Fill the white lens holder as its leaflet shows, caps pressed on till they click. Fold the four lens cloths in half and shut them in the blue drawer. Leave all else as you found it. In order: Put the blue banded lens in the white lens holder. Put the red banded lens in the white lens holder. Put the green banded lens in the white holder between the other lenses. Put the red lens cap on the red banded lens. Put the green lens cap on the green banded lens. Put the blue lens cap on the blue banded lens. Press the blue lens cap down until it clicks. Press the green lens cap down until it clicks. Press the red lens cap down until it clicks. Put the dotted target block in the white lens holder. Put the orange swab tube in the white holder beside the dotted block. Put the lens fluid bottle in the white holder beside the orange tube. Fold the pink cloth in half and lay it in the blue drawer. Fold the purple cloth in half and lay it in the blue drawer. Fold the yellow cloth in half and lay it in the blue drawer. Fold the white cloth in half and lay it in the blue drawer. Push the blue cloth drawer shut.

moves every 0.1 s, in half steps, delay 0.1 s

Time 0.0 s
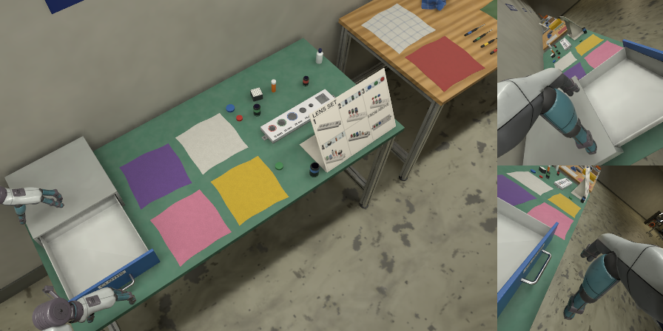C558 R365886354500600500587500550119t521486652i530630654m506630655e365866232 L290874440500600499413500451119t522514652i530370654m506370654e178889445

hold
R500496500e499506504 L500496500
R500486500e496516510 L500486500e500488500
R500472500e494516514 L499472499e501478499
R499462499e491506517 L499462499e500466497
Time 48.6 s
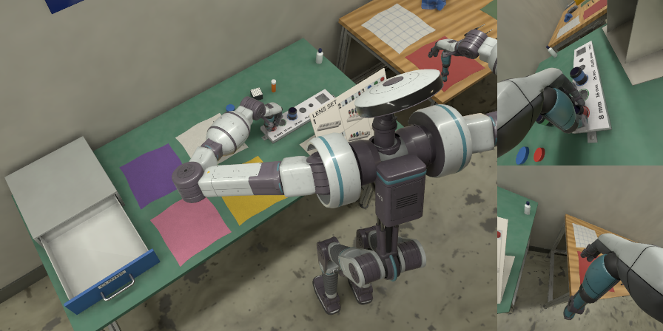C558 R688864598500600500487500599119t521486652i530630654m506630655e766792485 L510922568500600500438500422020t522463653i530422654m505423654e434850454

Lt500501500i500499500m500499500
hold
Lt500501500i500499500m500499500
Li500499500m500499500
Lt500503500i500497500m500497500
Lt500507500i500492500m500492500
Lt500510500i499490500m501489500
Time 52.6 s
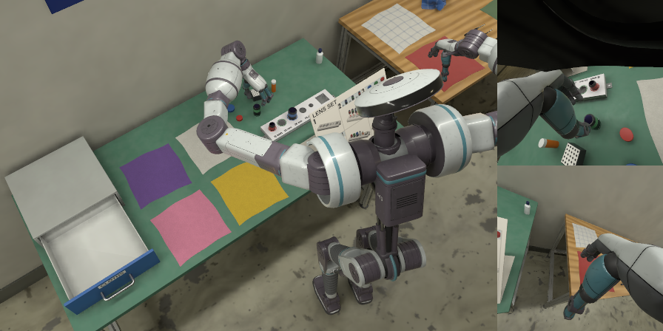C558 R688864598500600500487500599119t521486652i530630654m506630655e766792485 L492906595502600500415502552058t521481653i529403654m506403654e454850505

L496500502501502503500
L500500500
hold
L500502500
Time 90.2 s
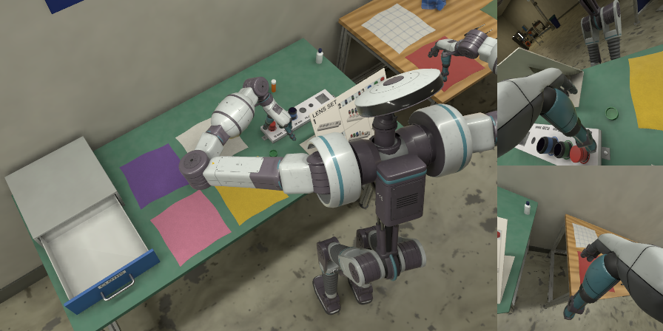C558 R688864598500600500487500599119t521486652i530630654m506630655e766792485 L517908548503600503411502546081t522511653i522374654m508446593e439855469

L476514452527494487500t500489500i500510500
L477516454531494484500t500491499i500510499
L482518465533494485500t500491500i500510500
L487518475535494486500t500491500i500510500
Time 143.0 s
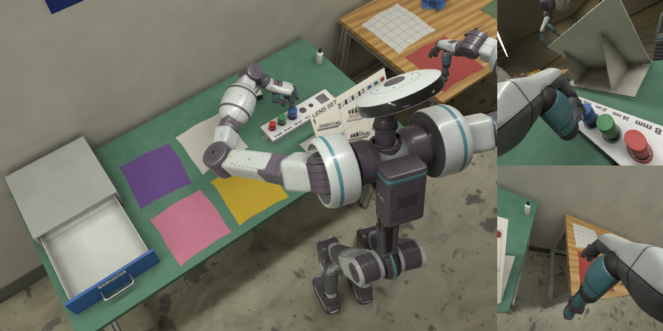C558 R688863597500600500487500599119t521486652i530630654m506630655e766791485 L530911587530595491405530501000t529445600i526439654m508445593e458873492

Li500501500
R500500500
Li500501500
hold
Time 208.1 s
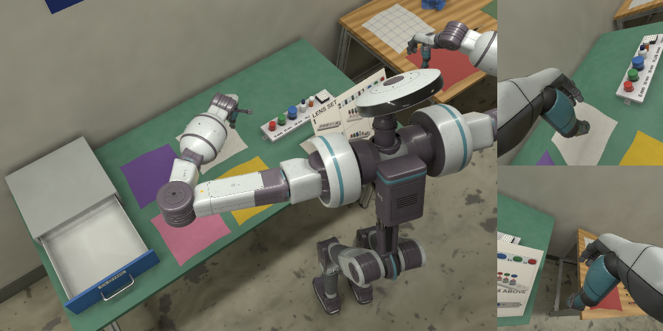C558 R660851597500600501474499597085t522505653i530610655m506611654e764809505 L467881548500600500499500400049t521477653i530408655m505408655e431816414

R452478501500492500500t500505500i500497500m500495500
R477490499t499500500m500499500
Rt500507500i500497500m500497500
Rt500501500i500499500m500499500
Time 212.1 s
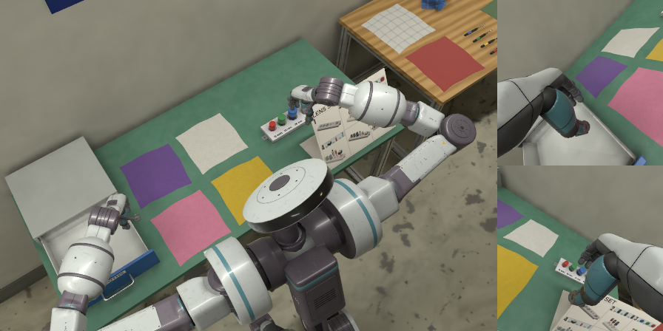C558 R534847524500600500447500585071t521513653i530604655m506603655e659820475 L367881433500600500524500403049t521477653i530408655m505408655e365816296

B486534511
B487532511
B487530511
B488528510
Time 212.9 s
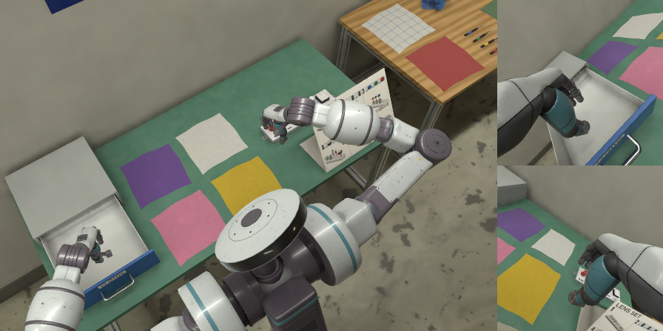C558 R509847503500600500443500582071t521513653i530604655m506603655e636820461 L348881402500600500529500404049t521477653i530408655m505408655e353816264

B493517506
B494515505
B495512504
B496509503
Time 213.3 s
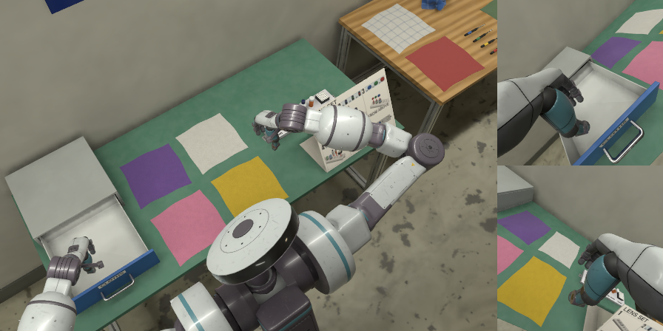C558 R502847497500600500441500581071t521513653i530604655m506603655e629820457 L342881393500600500531500405049t521477653i530408655m505408655e350816255

B497506502
B498504501
hold
hold
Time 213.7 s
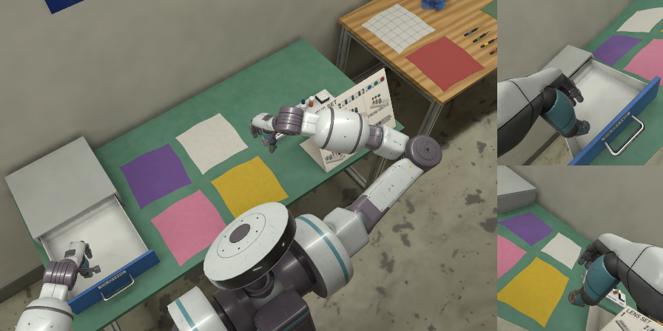C558 R499847495500600500441500581071t521513653i530604655m506603655e626820455 L341881390500600500531500405049t521477653i530408655m505408655e349816251

R492506496 L509500508
R481512492 L520500515t500504500i500496500m500496500
R463526483500498500500 L537500529500498500500t500507500i500493500m500493500
R447536476500496500500 L552500543500496500500t500510500i500490500m500490500
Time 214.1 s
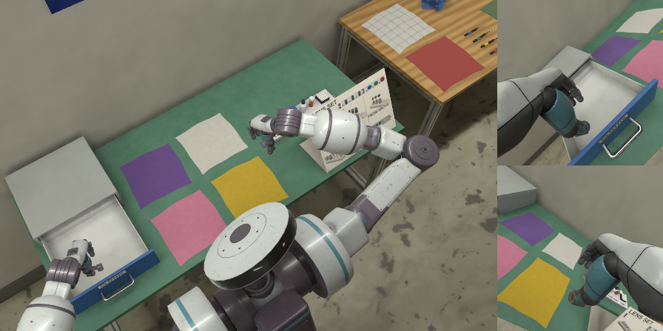C558 R497849494500600500441500581071t521513653i530604655m506603655e625822456 L344881392500600500532500405052t521478653i530406655m505406655e348816252

R433550472500496500500 L567500554500496500500
R426556469500496500500 L575500561500496500500
R424560466500494500500 L577500561500494500500
R427560464500494500500 L576500559
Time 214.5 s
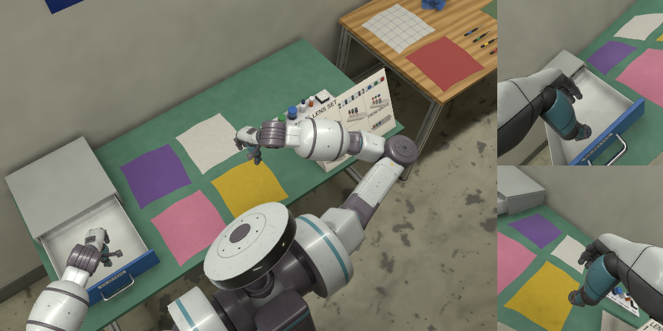C558 R483859487500600500438500579071t521513653i530604655m506603655e613834465 L358881403500600500535500406069t521487653i530397655m505397655e343820264

R429562463500496500500e430562531 L572500555501496502500e472518587
R430564464500496500500 L571500553500496500500e475516590
R433566464500494500500 L570502554500494500500e477518596
R433568464500494500500 L571510556500494500500
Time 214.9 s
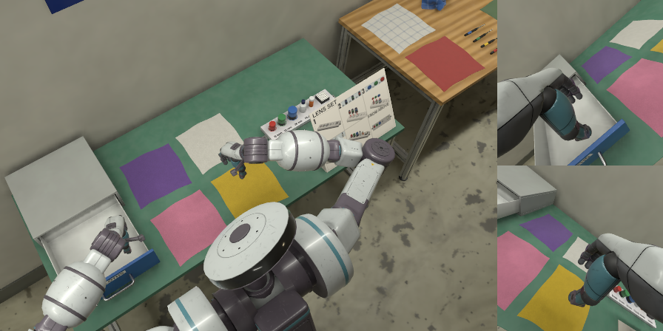C558 R468872480500600500436500577071t521513653i530604655m506603655e598848472 L373881415500600500538500408070t521487653i530397655m505397655e337824282

R430568464 L572526557
R429568463501496502500 L571542559500496500500
R431572463501494502500 L567562554500494500500e499546604
R435576465501494502500 L562570548
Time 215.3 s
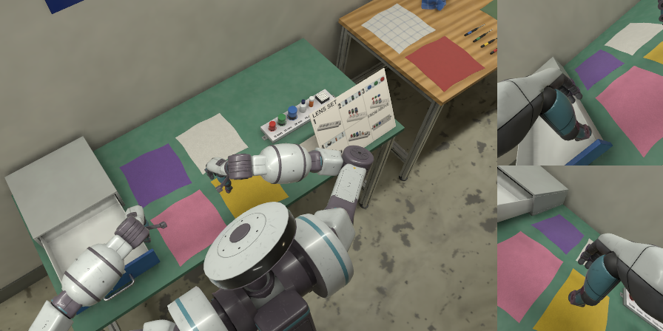C558 R454886472500600500433500574071t521513653i530604655m506603655e583862474 L387888427500600499542499409070t521487653i530397655m505397655e334831303

R444578468500494500500e452550492 L549574538503496500500
R456580474e466544486 L534576526
R468586480501498502500e485542481 L522582518
R477590485501498502500 L517586512
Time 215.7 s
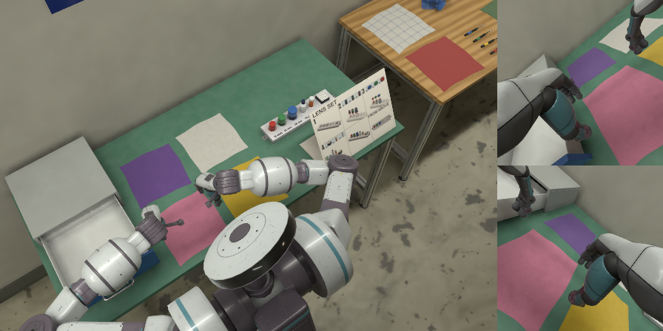C558 R443903466501600500431501572071t521513653i530604655m506603655e572873472 L397903434500600500544500410070t521487653i530397655m505397655e335841319

R488588492 L512586508
R492578496 L507576505e513536507
R497560497 L504558502e508524501
R500536500 L501536502e506514501
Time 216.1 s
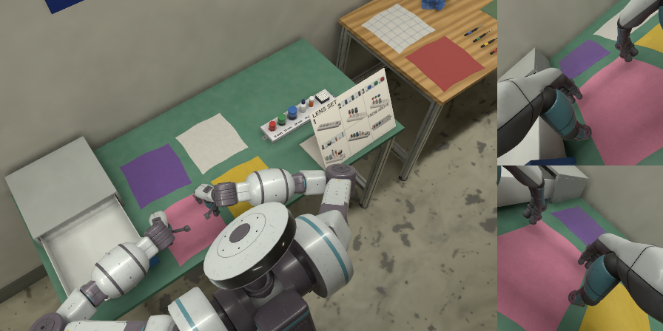C558 R440920465501600500430501572071t521513653i530604655m506603655e571881468 L399920436500600500544500410070t521487653i530397655m505397655e338851322

R501516502 L500518500
hold
hold
R502500499
hold
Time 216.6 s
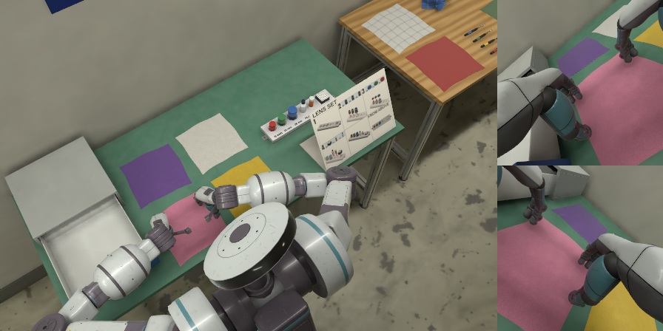C558 R440923465500600500430500572071t521513653i530604655m506603655e572882466 L399923436500600500544500410070t521487653i530397655m505397655e339853322

hold
R498504501 L500502500500498500500
R497508503 L498506501
R497512503 L497512503
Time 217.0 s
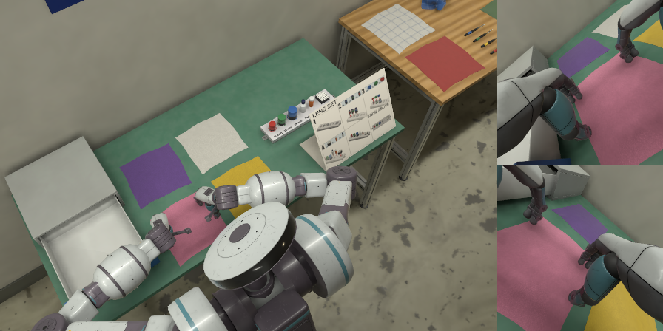C558 R440924465500600500430500572071t521513653i530604655m506603655e572882466 L399923436500600500544500410070t521487653i530397655m505397655e339853322

R495514504 L497516503
R495518504 L496518501
R495516504 L497516503
R497514503 L498512501
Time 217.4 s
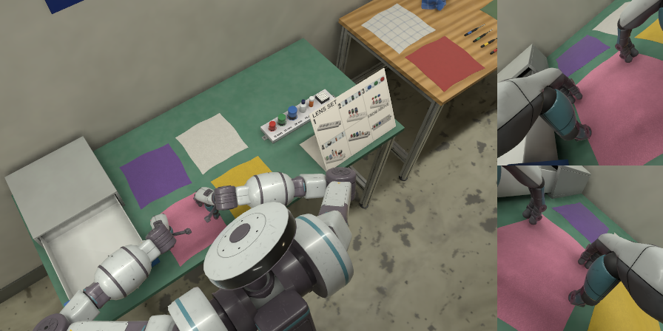C558 R439927465500600500430500572071t521513653i530604655m506603655e572884465 L398927436500600500545500411070t521487653i530397655m505397655e339854322

R497508503 L498508501
R498504501 L498506501
L500502500
R499500498498500501500
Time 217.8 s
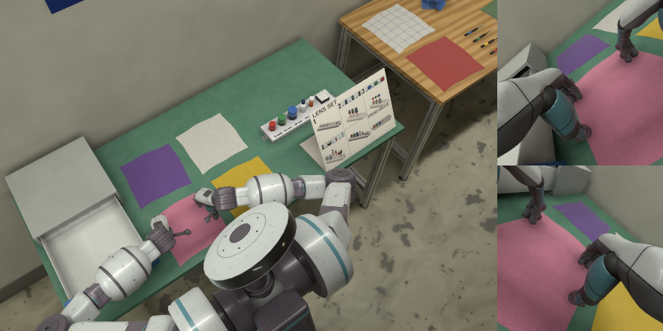C558 R438929466500600500430500572071t521513653i530604655m506603655e571884465 L398929436500600500545500410070t521487653i530397655m505397655e339855322

hold
hold
hold
R500504500 L500502500
R500506500 L500506500
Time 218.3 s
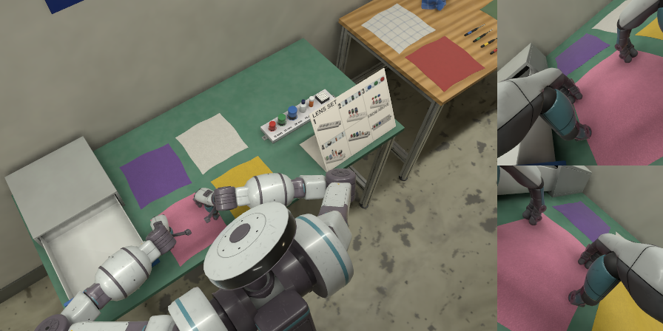C558 R438929466500600499430500572071t521513653i530604655m506603655e572884465 L398929436500600500545500410070t521487653i530397655m505397655e339855322

R500508500 L500508500
Ri500499500 L498506501
L498506501
L500506500
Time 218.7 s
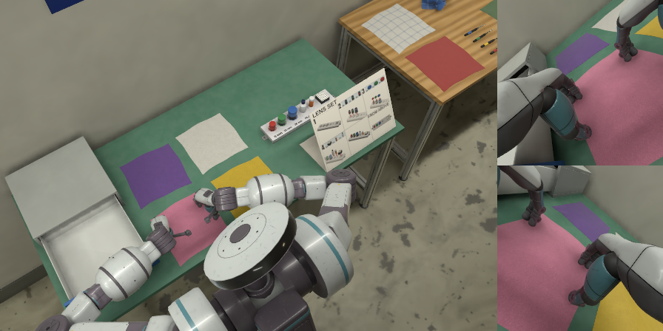C558 R438929466499600500430499572070t521513653i530603655m506603654e572885465 L398930436500600500545500410070t521487653i530397655m505397655e340856321

Rm500501501 L500508500
L500508500
Lm501500500
Ri500500499 Lt501500500
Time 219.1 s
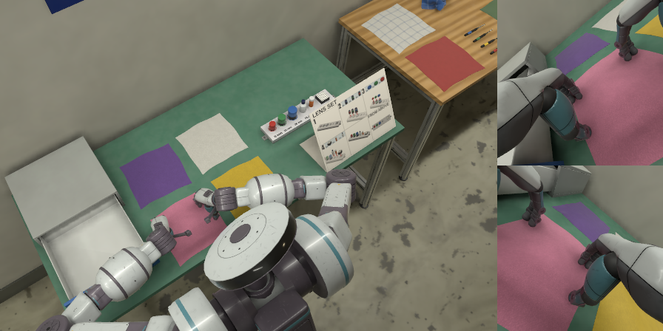C558 R438929466499600500430499572070t521513653i530603654m506603654e572885465 L398930436500600500545500411070t521487653i530397655m506397654e340856321

L500506500
Rm500502501
Li499499499
Ri500500501
Lm500499500
hold
Rt500502500i500498500m500499500 Lt501498500i500503500m500501500
Rt500505500i500495500m500495500 Lt500495500i500506500m500505500
hold
Rt500505500i500495500 Li501505500
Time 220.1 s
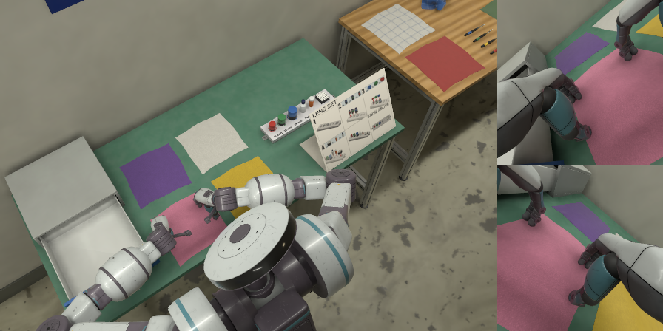C558 R438929466499600500430499572069t521513653i530602655m506603654e572885465 L398930436500600500545500410069t521487653i529399654m506397654e340856321

Rt500505500i500495500m499500500 L500506500500498500500t500495500i501505500m500505500
Ri500495500
Rt500504500i500495500 Lt501495500i500504500m500505500
Rt500504500i500494500 Lt501495500i500504500m500505500
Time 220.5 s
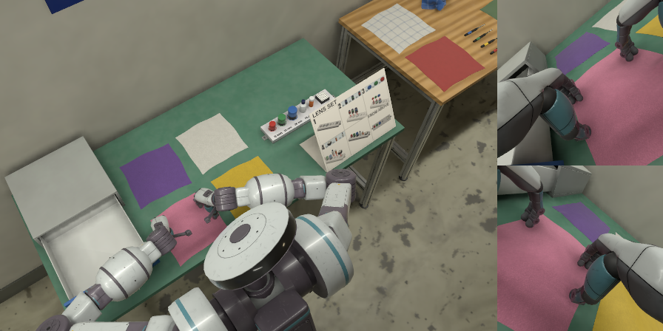C558 R438929466499600500430499572063t521517653i530598655m505602654e572885465 L398930436500600500545500411063t520486653i530405654m506401654e340856322

Rt500504500m501500500 Lt501494500
Rt500504500 Li500503500m500505500
Rt500504500i500493499 Lt501494500i500504500m500505500
Rt500504500
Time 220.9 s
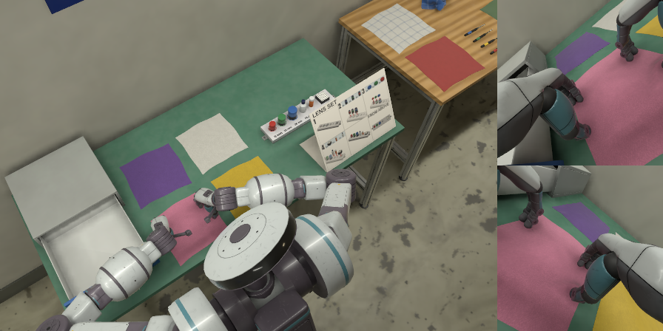C558 R438929466499600500430499572060t521520653i530597655m506602654e572885465 L398930436500600500545500411058t521485653i530408654m506405654e340856322

Rt500504500 L498508501t501494500i500504500m500505500
Rt500504500i500495500 Lt501494500i500504500m500505500
Rt500504500i500496500 L498506501m500505500
Ri500496500m499500500 Lt501493500i500504500m500505500
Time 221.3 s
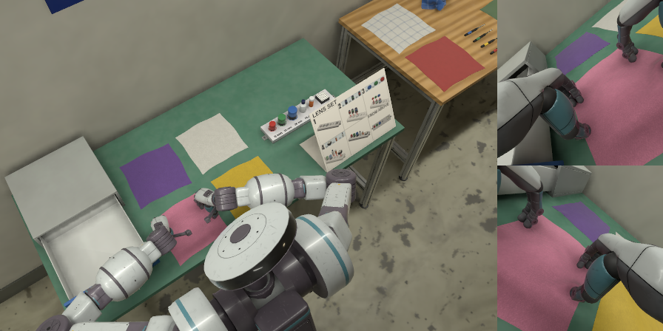C558 R438929466499600500430500572055t522522654i530590654m506603654e572885465 L398930436500600500545500411053t521484653i530411654m506410655e340856322

Rt500505499i500495500 Lt501493500i500504500m500505500
Li500504500m500506500
Ri500495500 L500508500t500493500i500504501m500501500
Rt500503500i500495500 Li500504500
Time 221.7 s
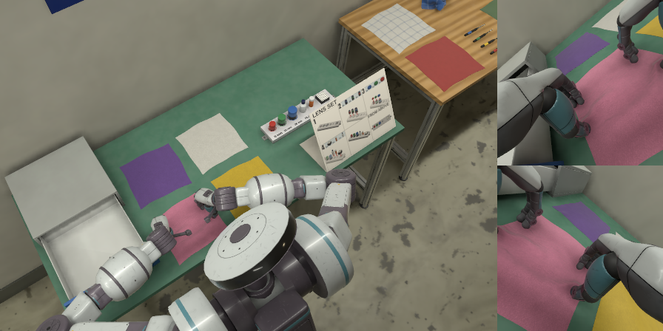C558 R438929466499600500430500572050t522525653i530586655m505603654e572885465 L398930436500600500545500411046t521481654i530416654m506413655e340856322

Ri500494500 Lt500492500i500505500
Ri500499499 Lt500493500i500507500
Rt500503500m501500500 L500506500t500492500
Lt500492499i500501499
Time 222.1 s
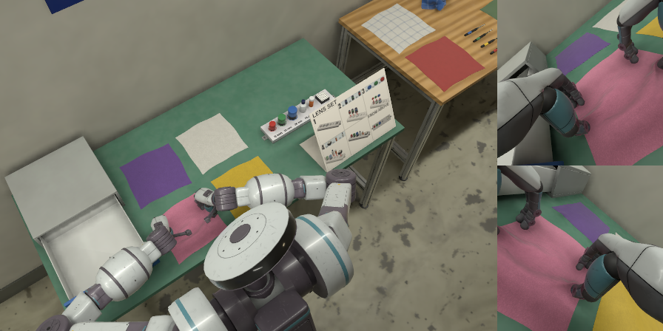C558 R438929466499600500430499572046t522528653i530585655m505603654e572885465 L398930436500600500545500411040t521476654i530418655m506413655e340856322

Ri500501500 L500508497t500493500
Rt499503500 Lt500494500
Rm500500501
Rt499503500 Lt500494499
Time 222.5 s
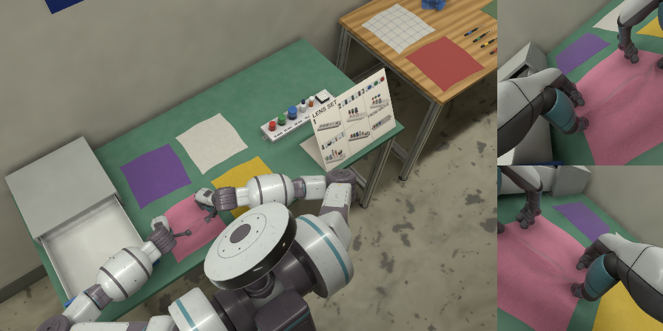C558 R438929466499600500430500572045t522529653i530585654m506604654e572885465 L398930436500600500545500411032t521468654i530419654m506413655e340856322

Rt499503500 Lt500493499
Rt500503500
Rt500503500
Rt500504500 Lt500494499
Lt500494499
Rt500504500
Rt500505499
hold
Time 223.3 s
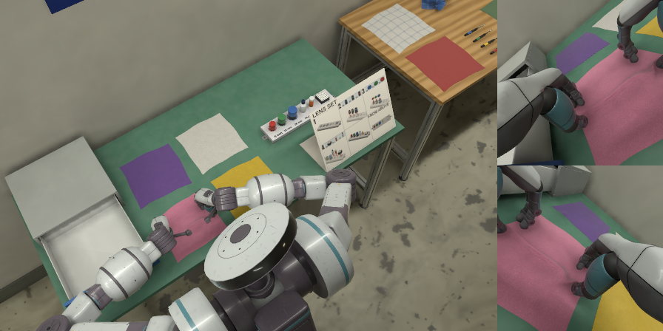C558 R438929466500600500430500572044t522532654i530586654m506605655e572885465 L398930436500600500545500411028t521464654i530419654m506413655e340856322

Rt500505499 Lt500494499
R500506500
Lt501496499i500502500m500502499
R500508500 Lt502487496i500508498m500505498
Lt502479493i499513496m500508497
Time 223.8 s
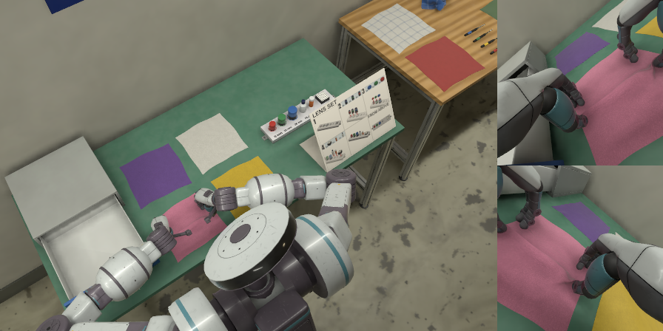C558 R438929466499600500430499572039t522536653i530586654m506604655e572885465 L398930436500600500545500411027t521463653i530420654m506413655e340856322

Rt499501500 Lt502477493i499513496m500507498
Lt501486496m500505499
L500502500m500503500
Rt500502500 L500504500t501494498i500506498m500503500
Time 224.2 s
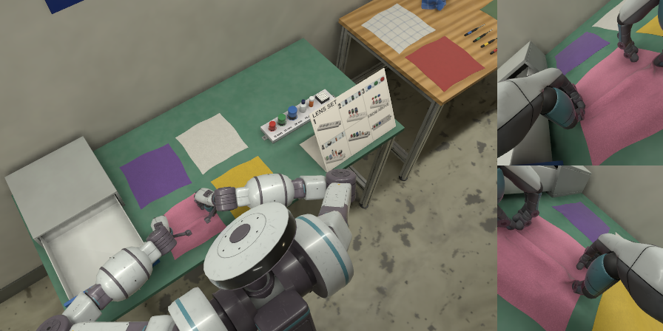C558 R438929466499600500430499572039t522536653i530586654m506604655e572885465 L398931436500600500545500411000t523444648i529431651m506421652e340857322

L498506501t501493498i500507498m500503500
L498506501m500503500
Rt500503500 Lt501492498i500508498m500503500
L500508500t501491497i500509498
Li500509497m500504499
Rt499504500 L500508500t502490496i500510497
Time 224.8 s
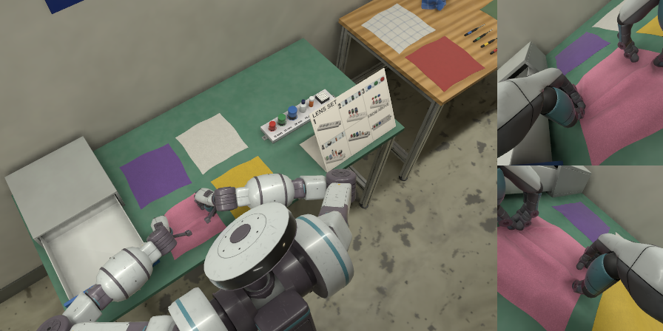C558 R438929466499600500430500572038t522537653i530586654m506604655e572885465 L398931436500600500545500411000t522444649i530431652m506425653e340857321

Lt502489496m500503499
L500506500
R498506501t500505499 Li499510496
Rt500506499 Lt502489496i499511496m500501500
L501508502
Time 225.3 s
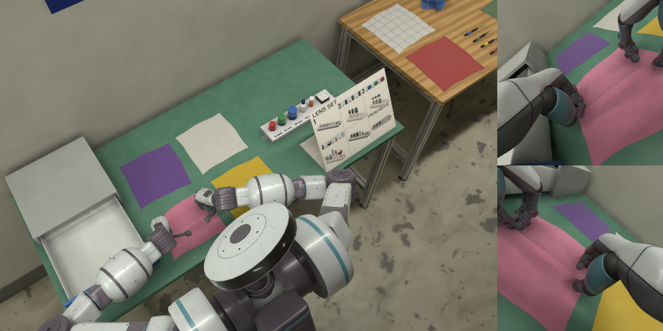C558 R438929466500600500430500572037t521539654i530586654m505605655e572885465 L398931436500600501545501411000t521443649i530432653m506429651e340857321

R500508500 Lt503488495
Rt500502500 Lm500501500
L500506500i500511496
Rt500502500
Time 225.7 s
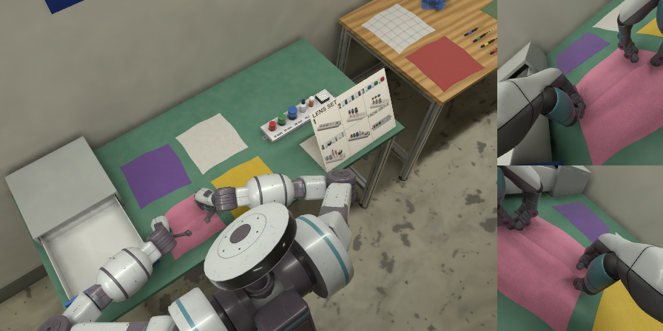C558 R438929466499600500430500572031t522544653i530586654m506604655e572885465 L398931436500600501545501411000t521444650i529432653m506430651e340857321

Rt500503500 L500508500
hold
R500506500t500504500
hold
Rt500505499
Rt500505499 L500506500
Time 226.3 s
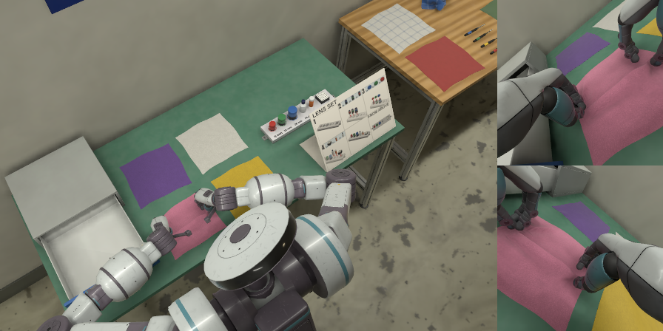C558 R438929466500600500430500572030t522545654i530586654m506605655e572885465 L398931436500600501545501411000t521443649i530432653m506430651e340857321

R498508501t500506499
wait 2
Rt500503500 L503508500
Rt500504500
hold
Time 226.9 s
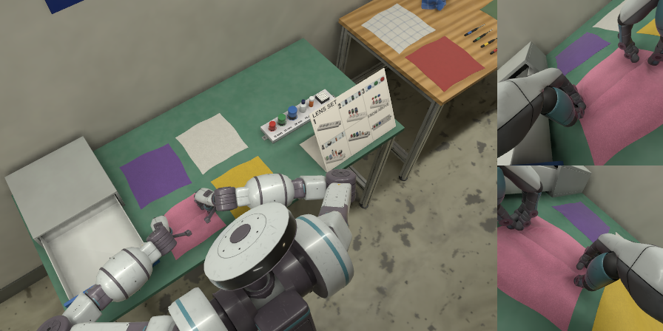C558 R438929466500600500430500572026t522549654i530586654m506604655e572885465 L398931436500600501545501411000t521443649i530432653m506430651e340857321

hold
Rt501511496i500495499m500496499
Rt502519493i500489498m500493499 L500506500
R500506503t503525489i500486496m500491498
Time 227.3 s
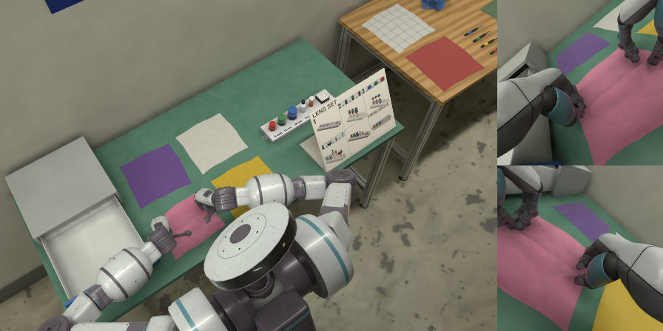C558 R438929466500600500430500572018t522555653i530584654m506604654e572885465 L398931436500600501545501411000t521443649i530432653m506430651e340857321

Rt502517493i500489497 L500508500
R502504499i500490497m500494499
hold
Ri499490497
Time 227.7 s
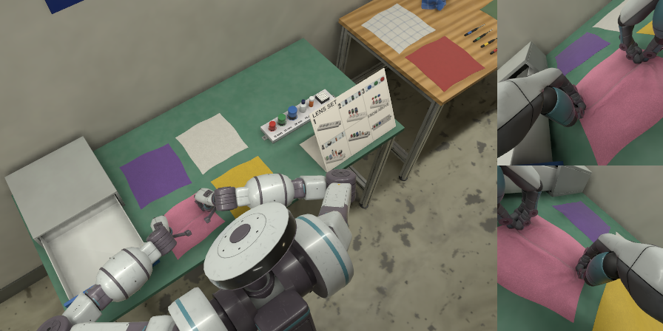C558 R438929466500600500430500572000t522569648i530579653m506595653e572885465 L398931436500600501545501411000t521443649i530432653m506430651e340857321

Rt502508496m500499500
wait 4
R500500500 L502504499
R500496500 L502500499
R500490500t503508497 L502494499m500501500
R501482502 L501486502
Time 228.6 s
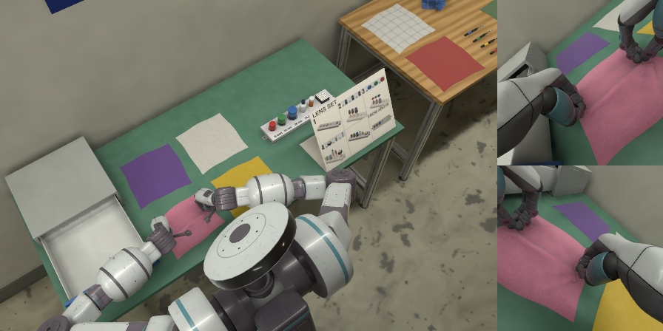C558 R438929466500600499430500572000t521569647i530579653m506593653e572885465 L398930436500600500545500411000t521443649i530432653m506430651e340857321

R500480500 L500480500
R500480500i500489497m500499500 L500480500t503487495i499512495
R498480501t503509496 L500480500
R498482501 L500482500t501508504i500500501m500498503
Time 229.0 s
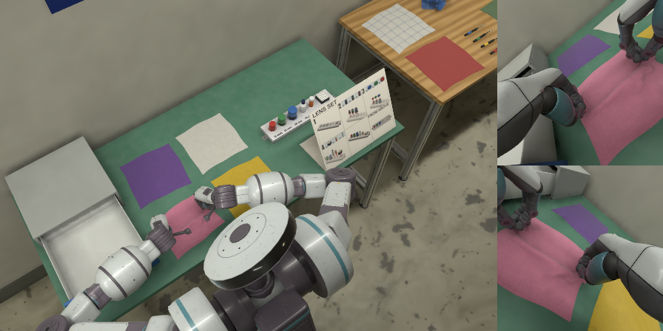C558 R438924466500600500430500572000t520569648i530580653m506593653e571884465 L398927436500600500545500411000t521443649i530432653m506431652e340856321

Rt501486505i500502501m500501501 Lt501506504i500501501m500500503
Rt501485506i500499501m500498502 Lt501504503i500502501m500501502
R500500500t501483505i500498501 L500500500i500504500m500504500
Ri500496501m500496501 Li500504500m500505500
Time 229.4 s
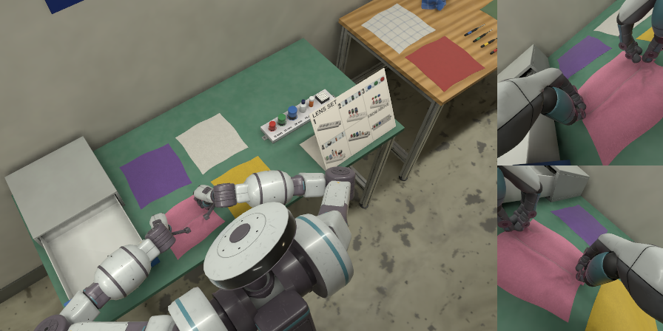C558 R438923466500600499430500572008t521558652i530580654m506592654e571883466 L398925436500600500545500411000t521449653i530432655m506431654e339855321

Ri500495500m500495500 Lt501494498i500504498m500501499
Ri500494500m500494500 Lt501492497i500506498m500501499
Ri500494500m500494500 Lt501496499i500503499m500499500
Ri500494500m500495500
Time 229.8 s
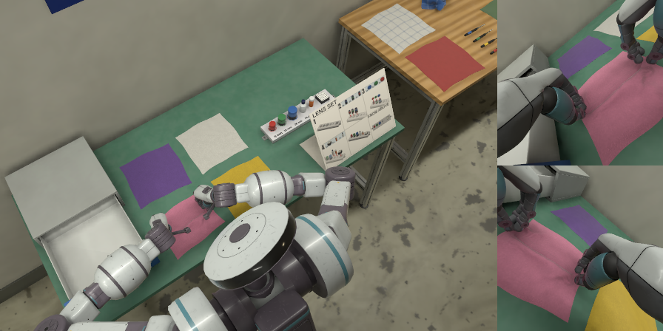C558 R438922466500600499430500572008t521551653i530574655m506586655e571883466 L398925436500600500545500411000t521447653i530434655m506433654e339855321

Rt500498500m500491500
R502500496t500489500i500504500m500492500 L505500496t501498499i500502499m500499500
R506500488 L509500492t501504500i500497500m500496500
R510502477 L519502485t500510500i500492500m500492500
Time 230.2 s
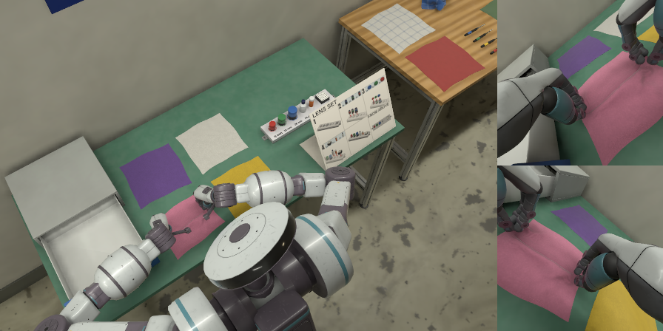C558 R438922465500600499430500572008t521546653i530572655m506577655e571883466 L398925436500600500545500411000t521448653i530434655m506433654e339855321

R514504466 L526504479t500511500i500491499m500492500
R515508462 L531506475500502500500i500493500
R517508463 L528506475
R516514469 L524510476
